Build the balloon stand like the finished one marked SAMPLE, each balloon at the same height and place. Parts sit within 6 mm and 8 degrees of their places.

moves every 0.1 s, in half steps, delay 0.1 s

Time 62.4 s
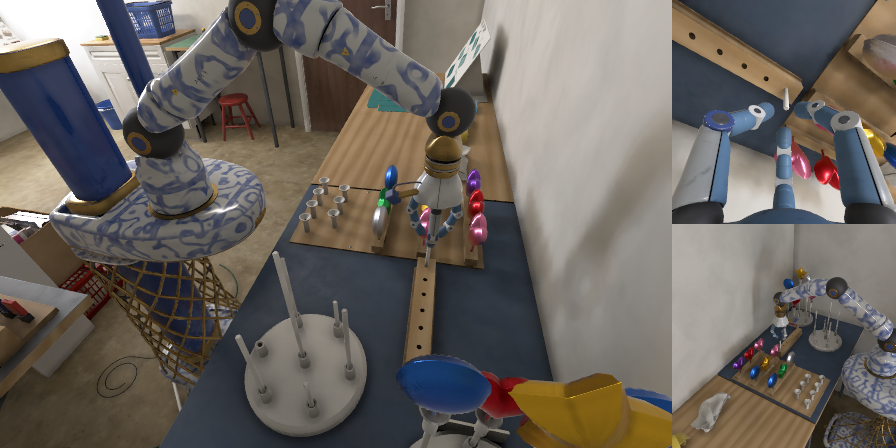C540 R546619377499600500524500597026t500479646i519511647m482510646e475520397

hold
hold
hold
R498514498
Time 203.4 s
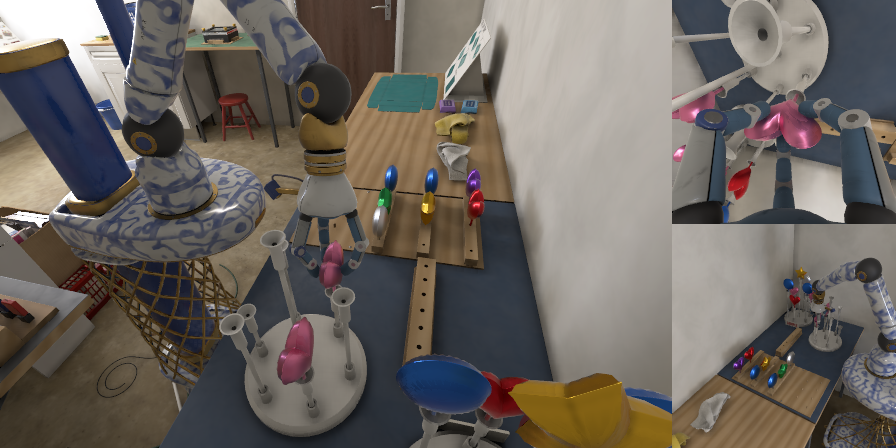C540 R495599341495595468575524561037t500474646i523513645m476513646e447494406

Ri500501501
Rm502500500
hold
Rm501500500
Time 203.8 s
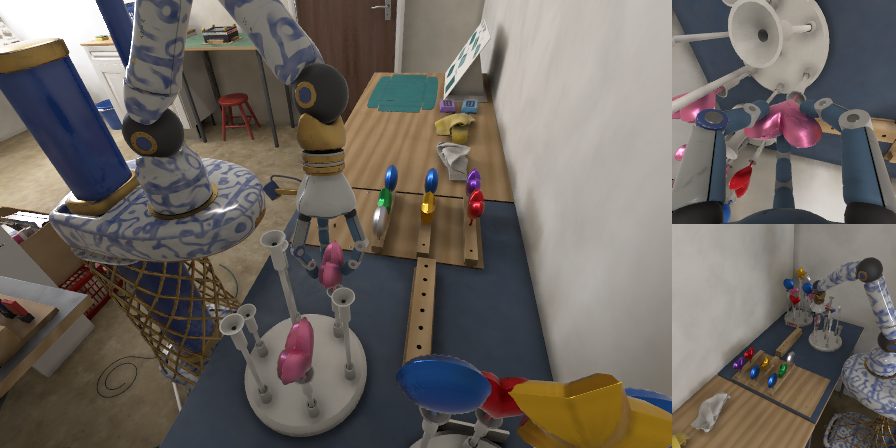C540 R495599341496595468575524561039t500473647i524514646m476514646e446494406

R498500500498500502500i500499500
R498498500497500505500
hold
R500500500
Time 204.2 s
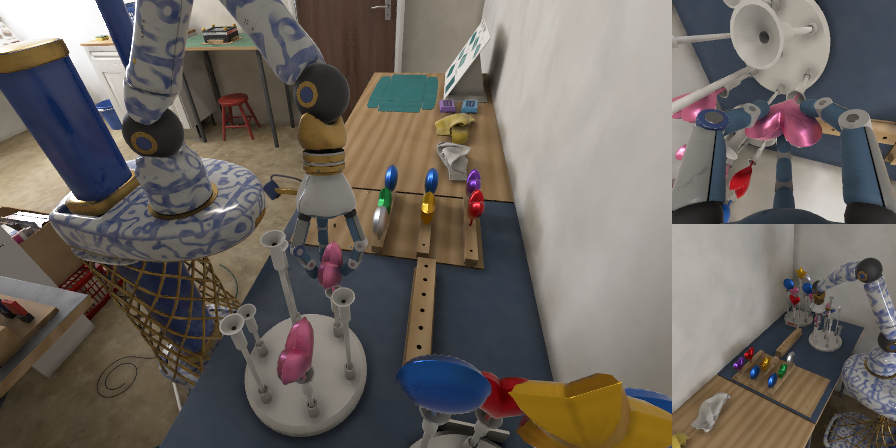C540 R495599341495594467575526561040t500473647i525514646m476514647e447494407

hold
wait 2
Rt500498500i500501500m499500500
Rt500492500i505504500m494503500
Rt500486500i511507500m489507500
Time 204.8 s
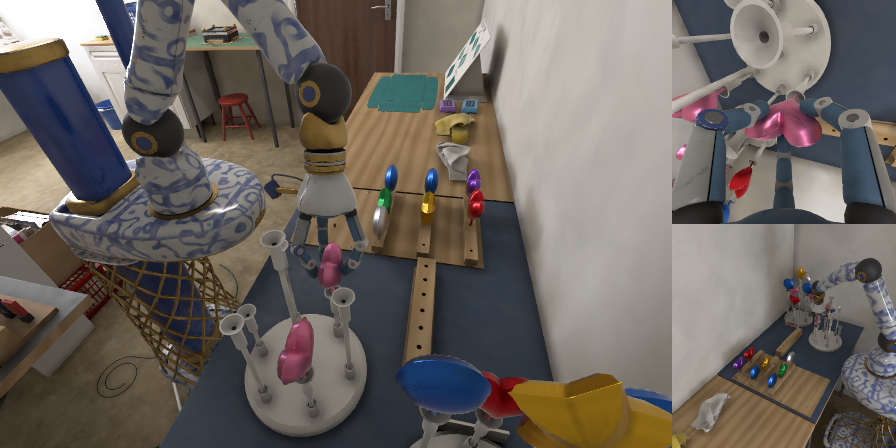C540 R495599341495594467575526561040t500473647i525514647m475514647e447494407

Rt500485500i512507500m488507500
Rt500490500
Rm495503500
hold
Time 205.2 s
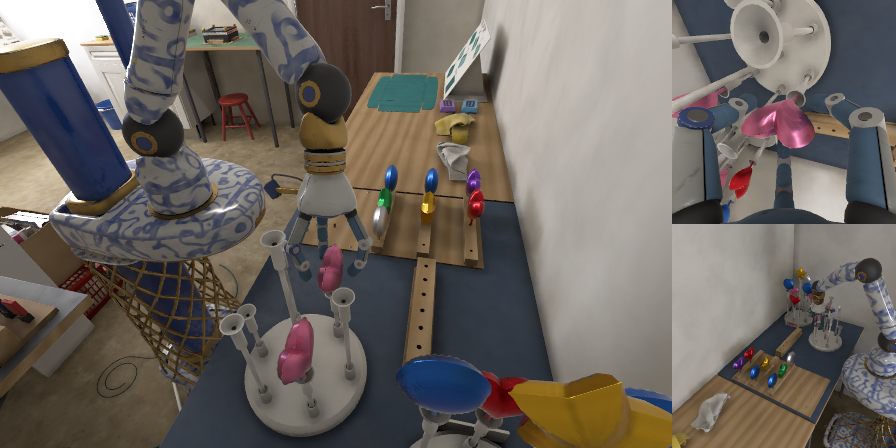C540 R495599341495594467575526561068t500457647i536521647m464521647e447494407

hold
hold
hold
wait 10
R499500494504500501500t500505500i496498500m504497500
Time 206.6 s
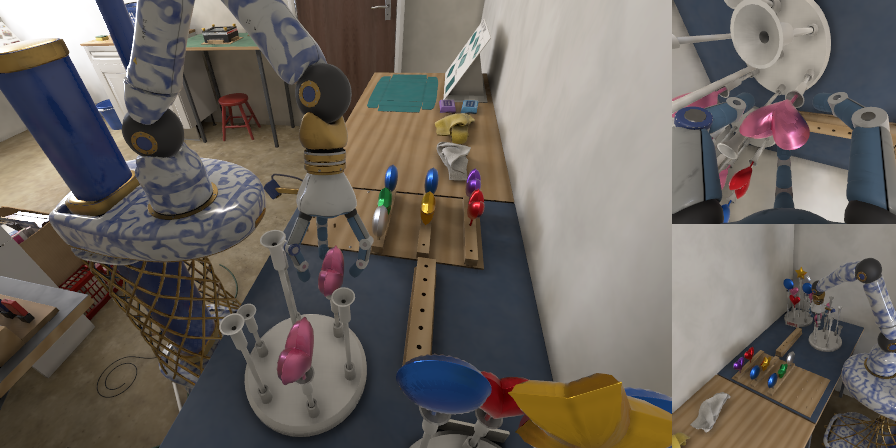C540 R495599341495594467575526561071t500456647i537522647m462522647e447494407

R498500488511500502500
R499500486513500502500t500505500i496497500m504497500
R498500486513500502500t500505500i496497500m505498500
Rt500505500i496497500m505498500
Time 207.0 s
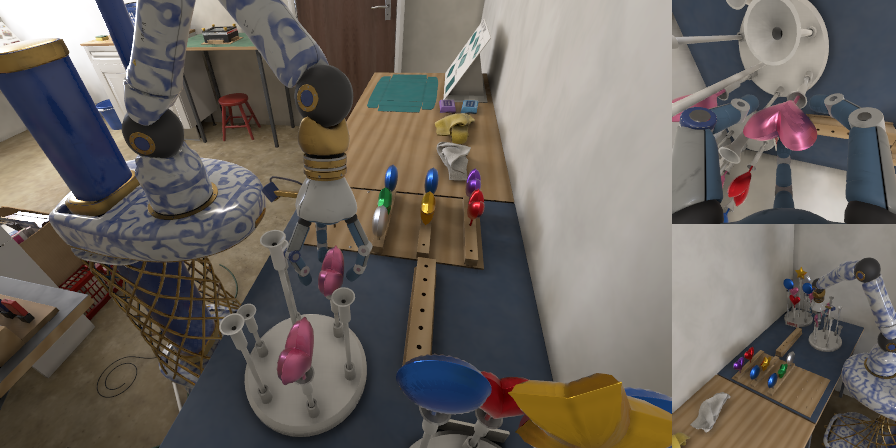C540 R495599339493596473575523563062t500461647i534519647m466519647e448495404

Rt500505500i496498500m505498500
Rt500505500i495498500m505497500
Rt500505500i496498500m504497500
Rt500505500i496498500m504497500
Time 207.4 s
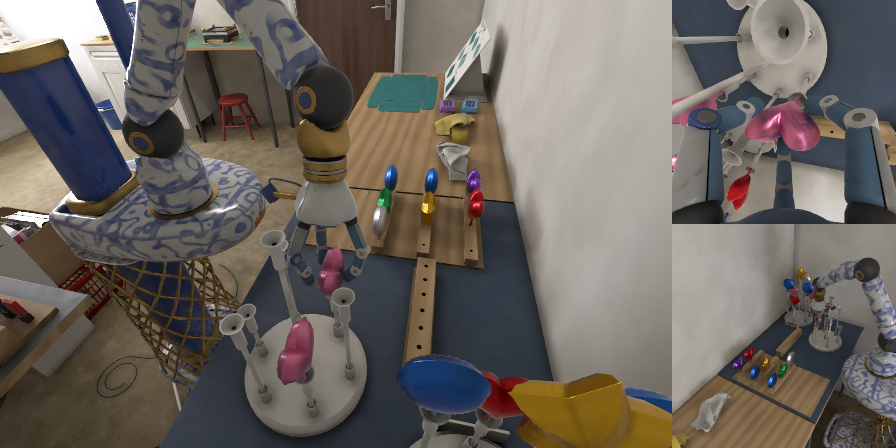C540 R494599338493597475574522563050t500467647i529517647m471517647e448495402

Rt500505500i496497500m505497500
Rt500505500i496497500
Rt500505500i496497500m505498500
Rt500501500i499500500m502499500
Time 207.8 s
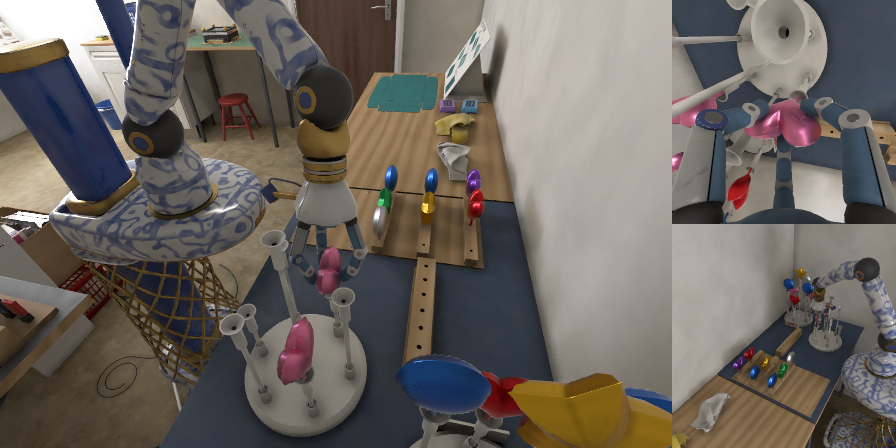C540 R494599338493597475575522563041t500472647i525514647m475514647e448495402

Rt500504498i495498498m506496497
Rt500507497i491496496m510494495
Ri490495496m511494495
hold
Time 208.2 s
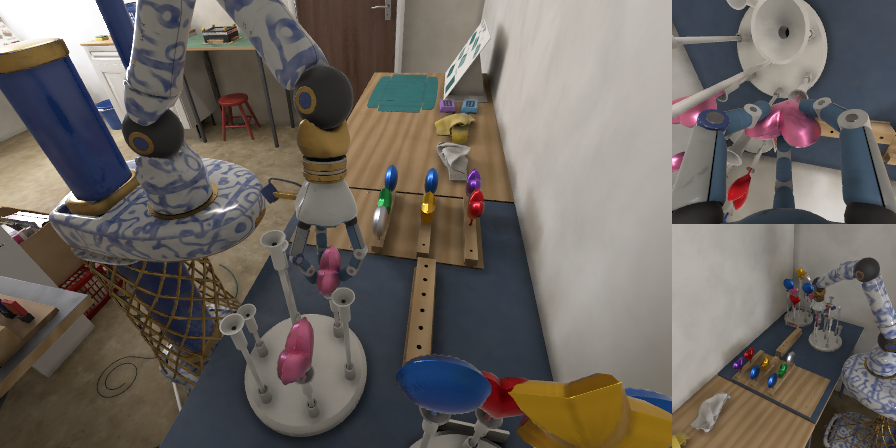C540 R494599338493597475575522563037t500474646i524513646m476513646e448495402

Ri491497497
hold
Rt500504498i493499498m508495497
R502500502496502501500t500502499i495500499m506497498
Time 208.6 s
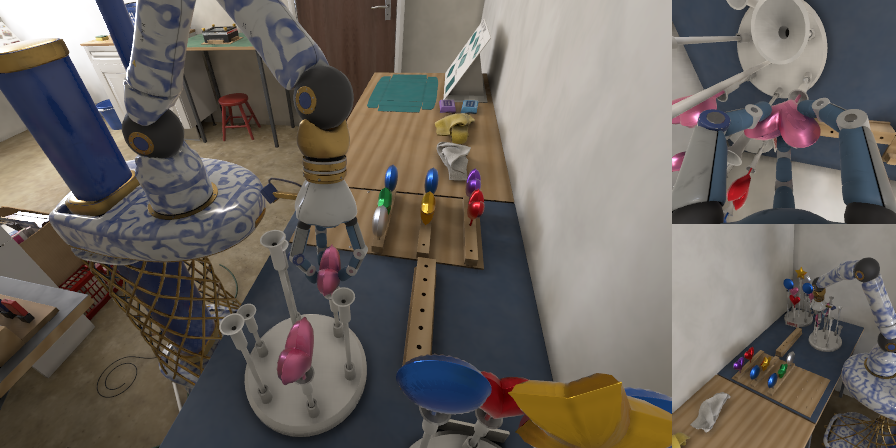C540 R494599338493597475575522563035t500476646i523512646m477513646e448495402

R503500506491504504500t500501500i497501500m504498499
R504500511485506505500t500500501i498501500
R505502515483506505500i499501500m503499499
R504502513483506505500t500499500
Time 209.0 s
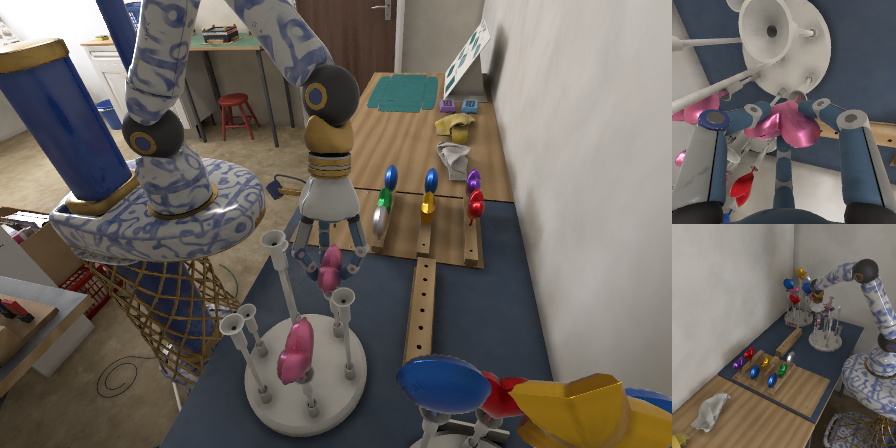C540 R495599339490594468576528559036t500475646i523513646m476513646e450496405

R504502511487506504500i499501500m502499500
Ri499501500
R500500502496500501500i500501500
Rm502499499
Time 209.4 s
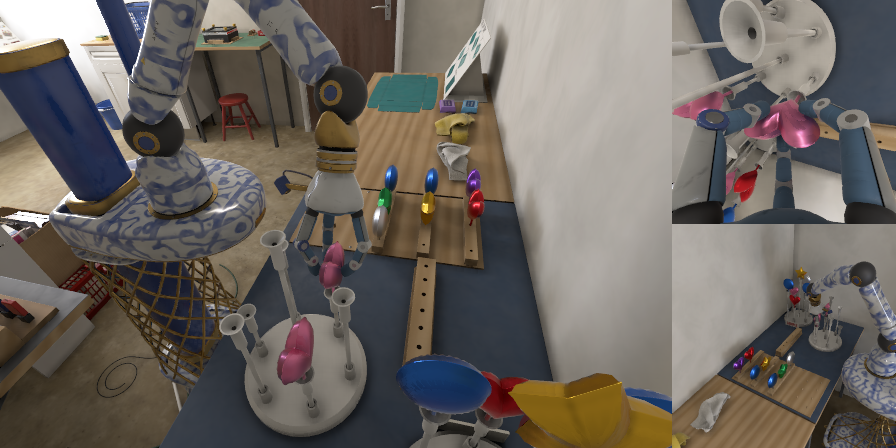C540 R495599341487591461577534554038t500474646i523514646m476513647e452497410

R500500500500500500500
Rm502500499
R498498500501500496500
R496496501501500492500
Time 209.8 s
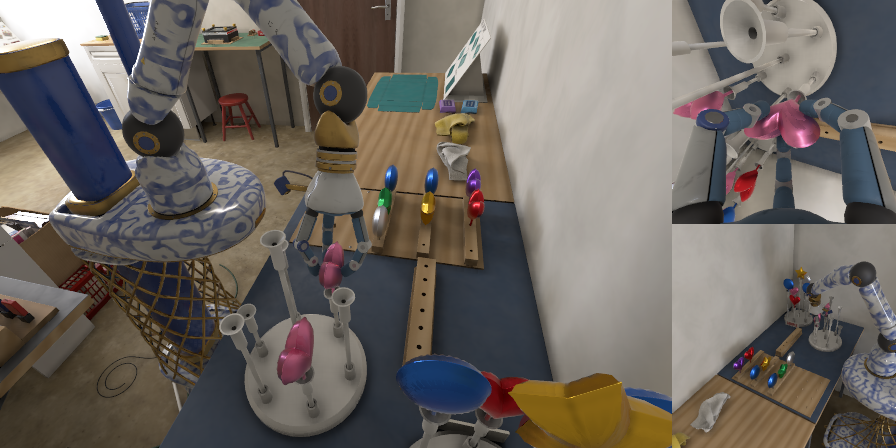C540 R495599341487591461577534554038t500474646i524514646m476514647e452497410

hold
hold
R502500502
hold
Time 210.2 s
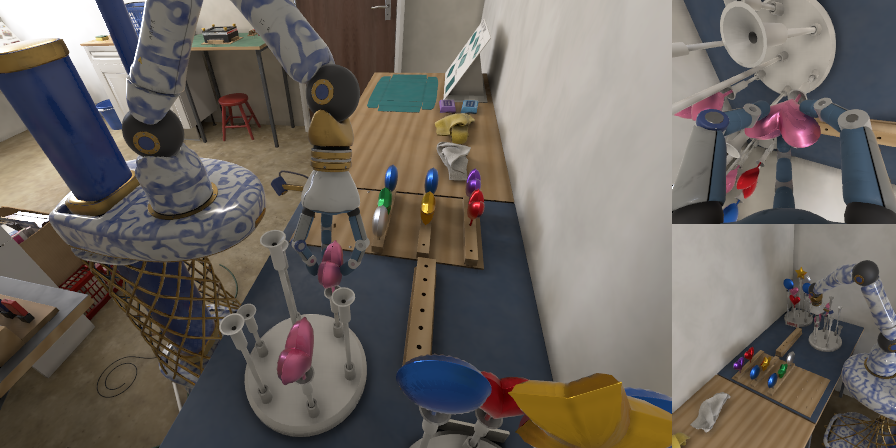C540 R495599341490591461578532554039t500474646i524514646m476514647e450496410

hold
hold
Rm501500500
Rt500499500i501500500m499500500
Rt500498500i501501500m499501500
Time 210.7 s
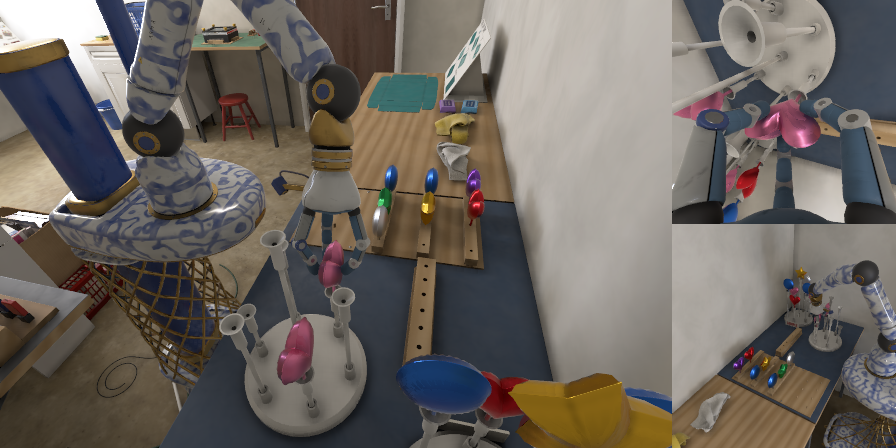C540 R495599341490591461578532554039t500474646i524514646m475514647e450496410

Rt500497500i502501500m498501500
Rt500497500i503502500m498502500
Rt500494500i505503500m495503500
Rt500489500i510506500m491505500
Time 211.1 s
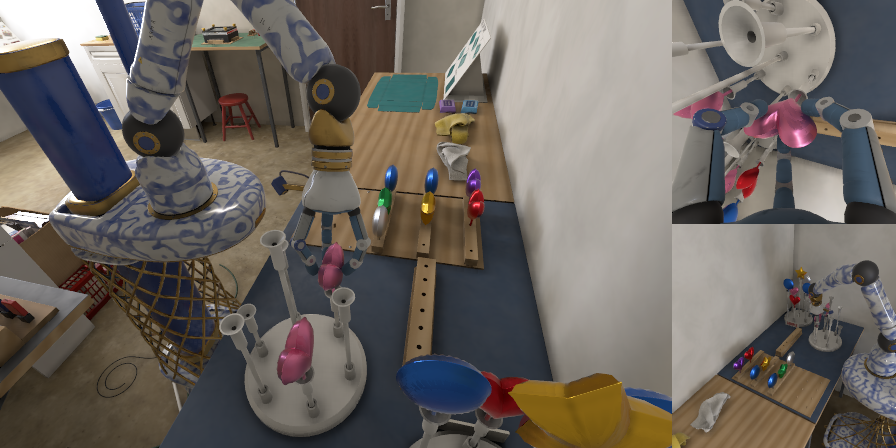C540 R495599341490591461578532554045t500471646i526515646m473516647e450496410

Rt500486500i511506500m489506500
hold
hold
hold
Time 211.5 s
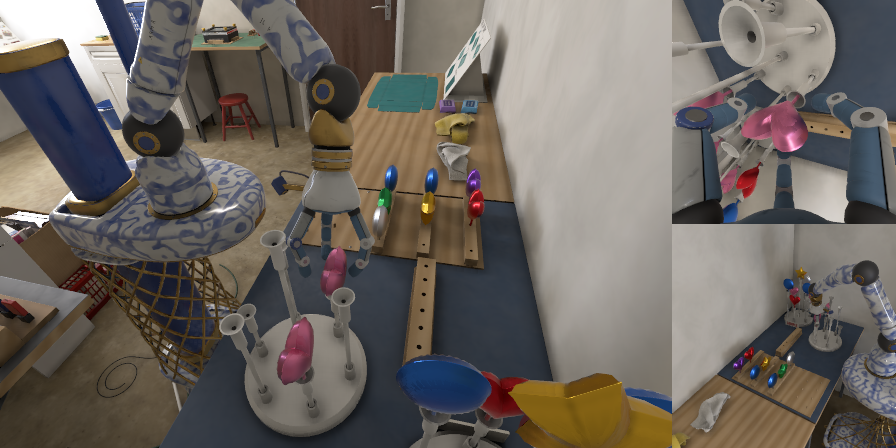C540 R495599341490591461578532554069t500457646i537521647m463521647e450496410

hold
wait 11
R501500492510498500500t500505500i496498500m504497500
R501500484518496501500
R500500478521496502500i496498500m505497500
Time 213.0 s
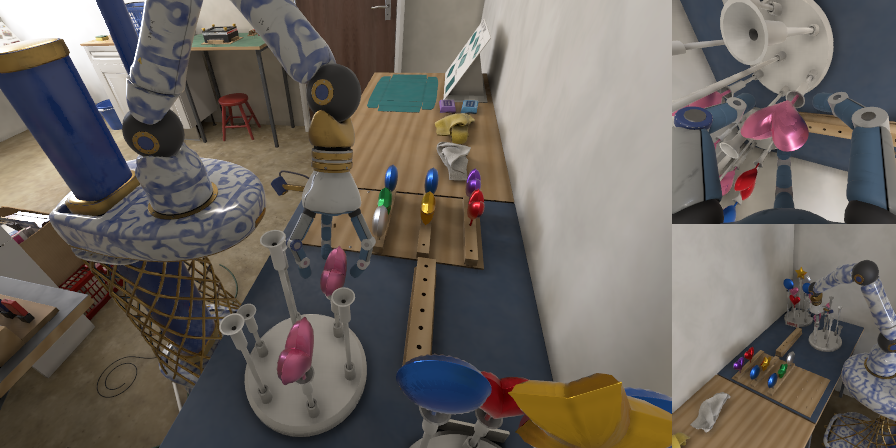C540 R495599341490592463578530555071t500457646i537522646m462522647e450496409

R499500482519498503500t500505500i496498500m505498500
R500498490513498502500t500505500i496498500m505498500
Ri496498500m505497500
Rt500505500i496497500m505497500
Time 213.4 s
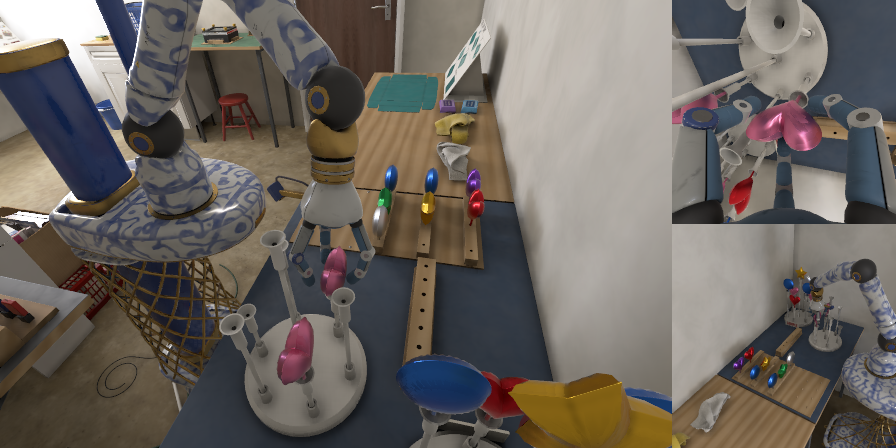C540 R495599338489596475576524560056t500464646i532519647m469518647e451497402

Rt500504500i496497500m505497500
R500500500t500504500i496497500m505497500
Rt500504500i496498500m505497500
Rt500504500i496498500m505497500
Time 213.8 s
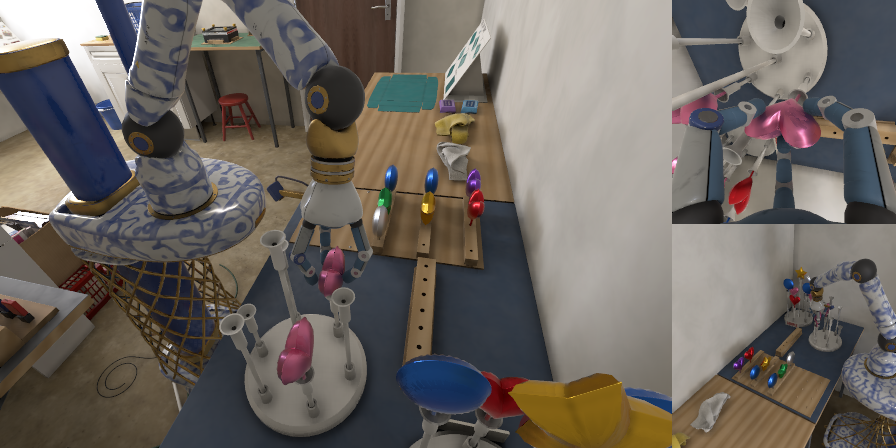C540 R495599338489596475576524560045t500469646i528516647m475515647e451497402

Rt500504500i496498500m505497500
Rt500499500i496498500m501500500
Rt500502499i496498499m505497498
Rt500506498i493496497m509495496
Rt500508497i491495496m511494495
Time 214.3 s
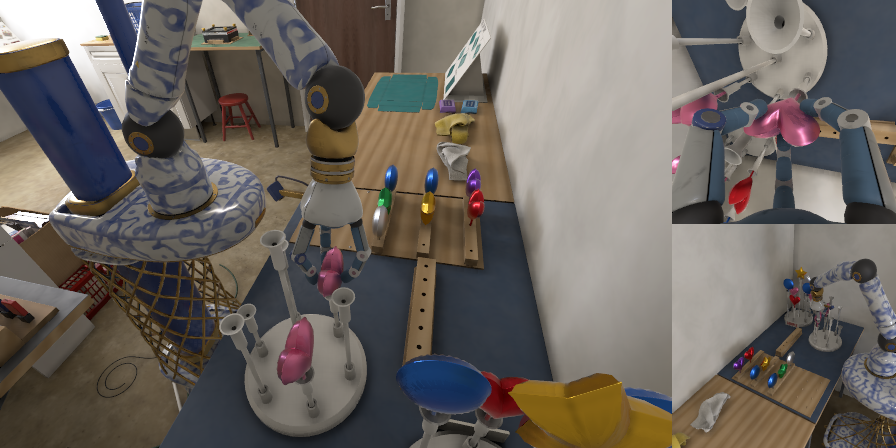C540 R495599338489596475576524560040t500471646i525514647m477513647e451497402

Rt500507498
Ri491497497
hold
Rt500504499i493498498m508495497
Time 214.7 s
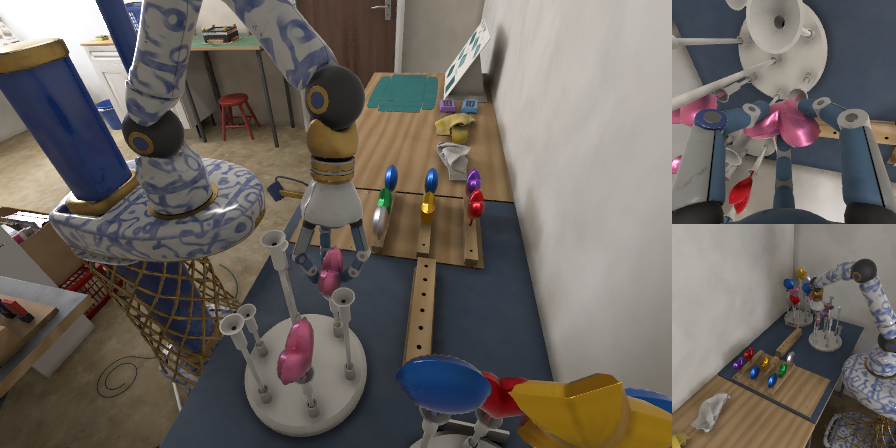C540 R495599338489596475576524560036t500474646i523512646m478513646e451497402

R501500504496500499500t500502500i495500499m506497498
R499500508490500500500t500501500i497501499m505498498
R501500514484502499500t500500499i498501500m504499499
R501500516481502497500t500500499i499501500e501498540
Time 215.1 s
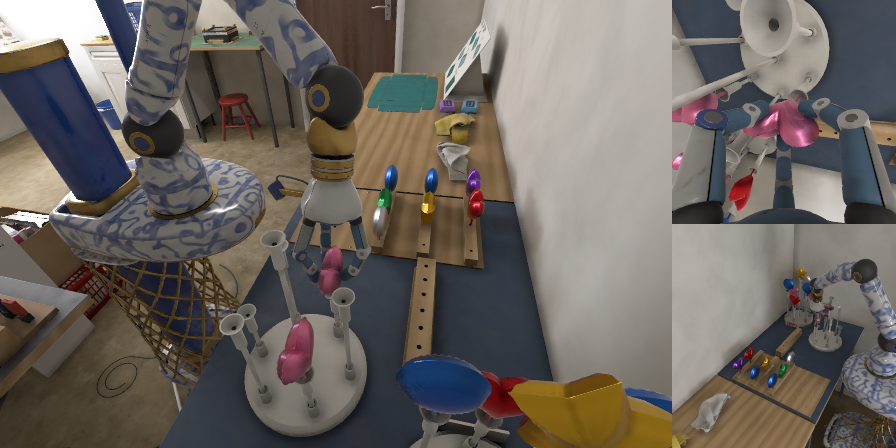C540 R495599339489595470576527559037t500473646i523513646m477513646e451496403

R501502516484500499500t500499500i499501500m503499499e503500538
R500502512486500501500
R501500506492500499500i499501500m502499499
Ri500501500
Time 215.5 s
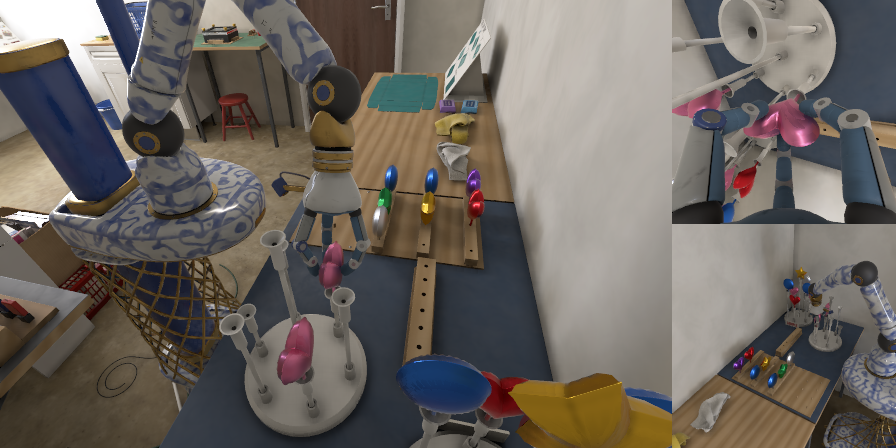C540 R496599341490591460577533556038t500472646i524513646m477513647e451496411

hold
hold
Rm501500500
Ri499500500m500500501
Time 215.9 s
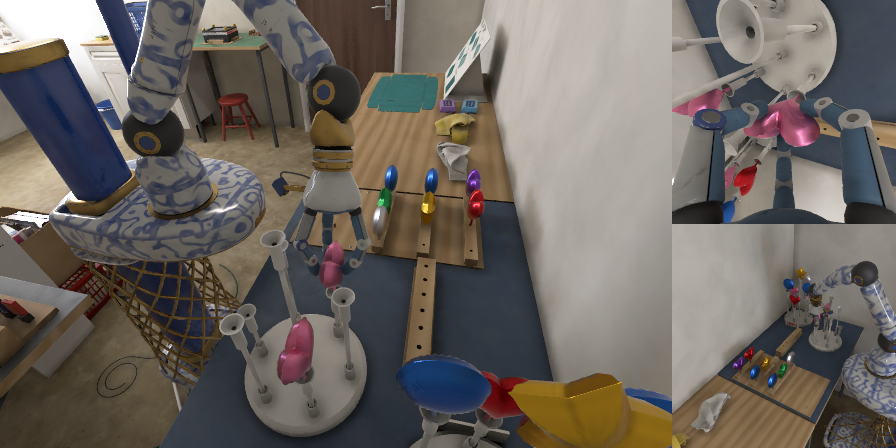C540 R496599341491591460577532555039t500472646i525514646m477513647e450496411

Rt500499500i501500500m499500500
Rt500498500i501501500m499501500
Rt500497500i502501500m498501499
Rt500496500i503502500m497502500
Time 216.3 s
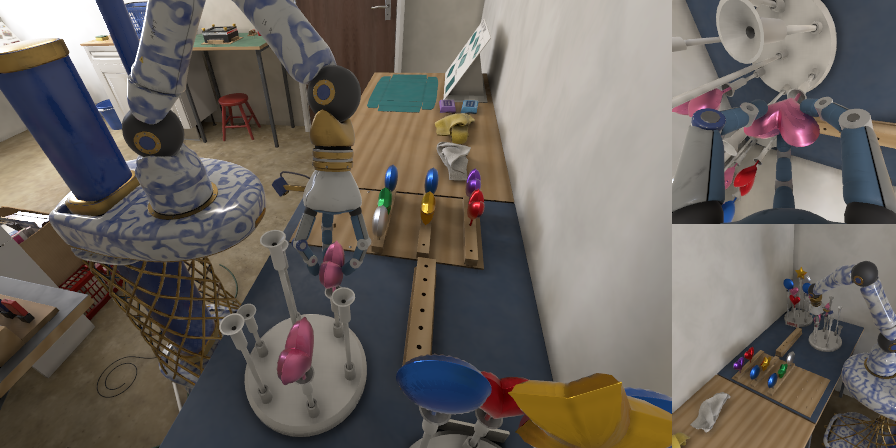C540 R496599341491591460577532555042t500471646i525514646m476514647e451496411

Rt500491500i507505500m491505500
Rt500487500i511507500m487507500
Ri510506500
hold
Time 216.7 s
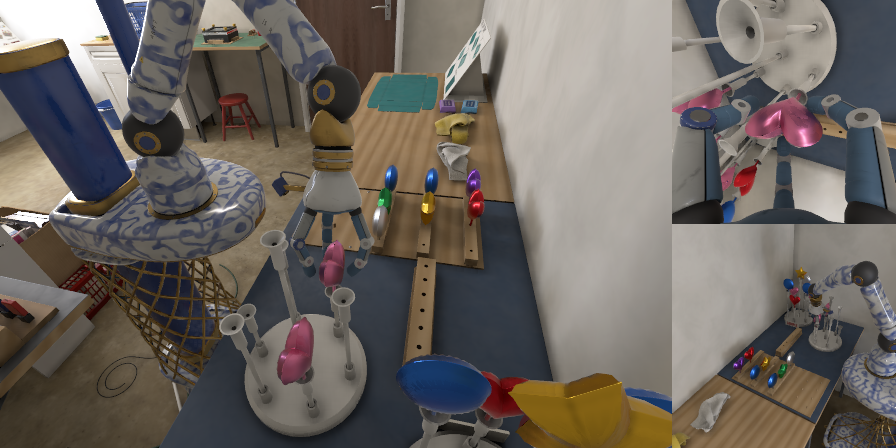C540 R496599341491591460577532555062t500460646i533519646m466519647e451496411

hold
Rm499501500
hold
hold
hold
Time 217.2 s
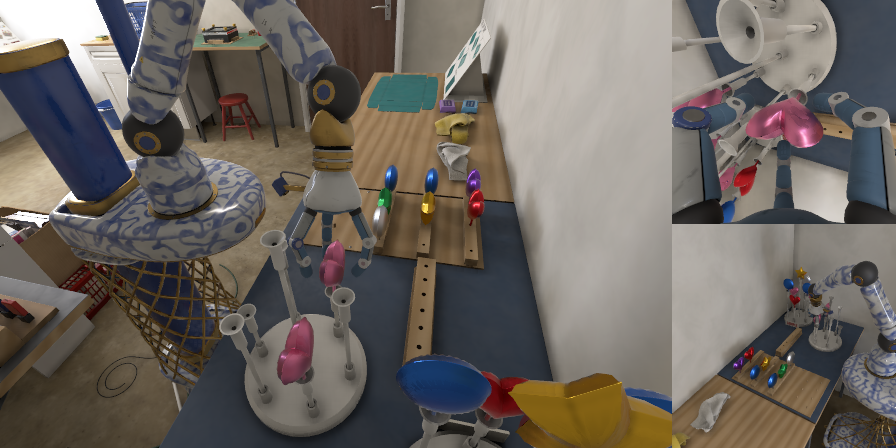C540 R496599341491591460577532555071t500456646i538522646m462522647e450496411

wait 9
R500500498504498501500t500504501i496498501m505498500
R498502498509498504500
R498502498511498504500t500504500i496498500m505497500
R498502500511498504500t500505500i495497500m504497500
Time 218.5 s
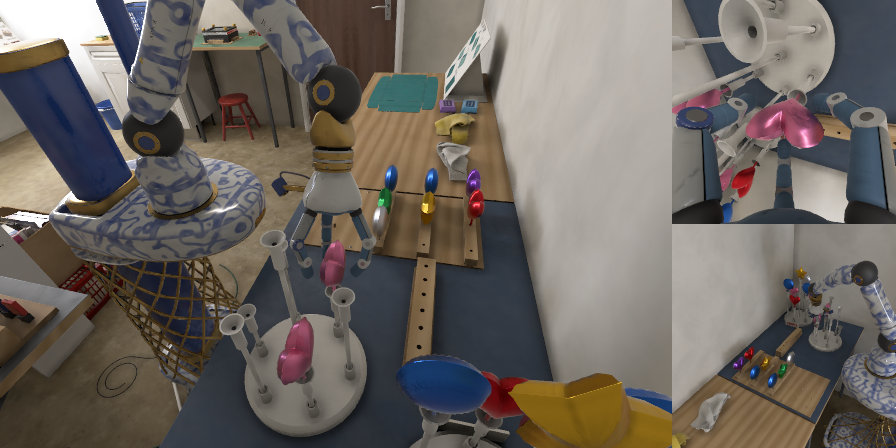C540 R496599341490592462576532557066t500459647i536521647m465521647e451496410

R500500500508498501500t500505500i495497500m505497500
Rt500505500i495497500m505497500
Rt500505500i495497500m505497500
Rt500505500i495497500m505497500
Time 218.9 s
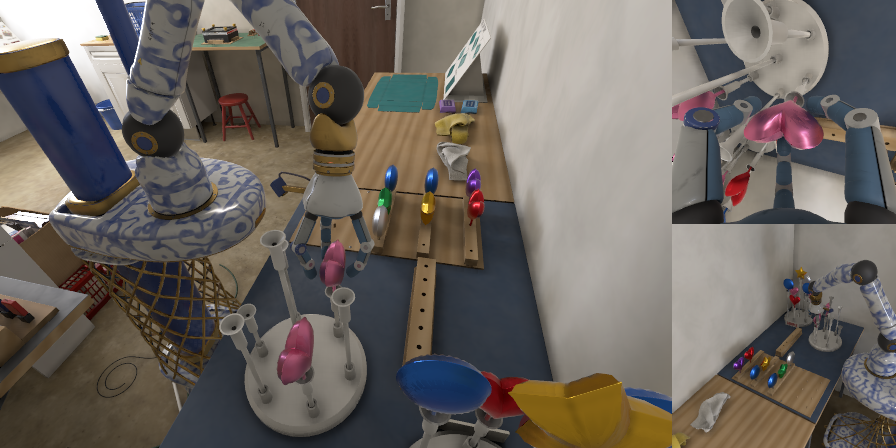C540 R496600342489594467575529560054t500465647i530518647m470517647e451496407

Rt500505500i495497500m505497500
Rt500505500i495497500m505497500
Rt500505500i495497500m505497500
Rt500505500i499499500m501500500
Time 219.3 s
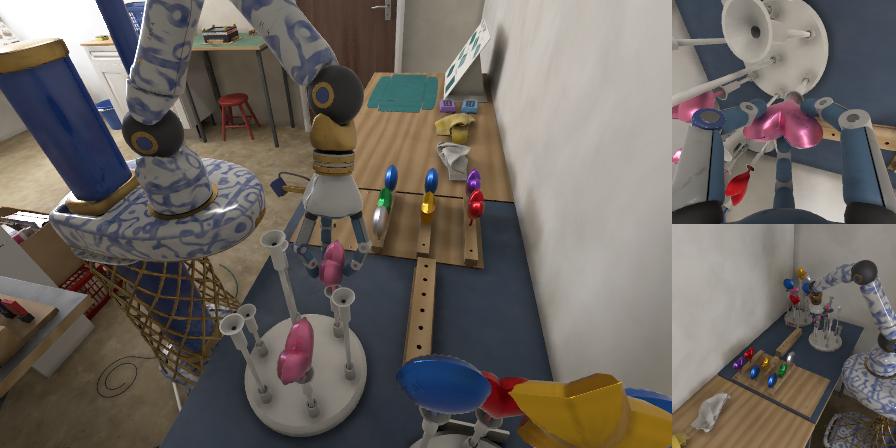C540 R496599342489594467575529560042t500470647i525514647m475514647e451496407

Rt500502499i496498498m505497498
Rt500505498i491496496m509495496
Rt500506497i489494495m512493495
Ri490496496
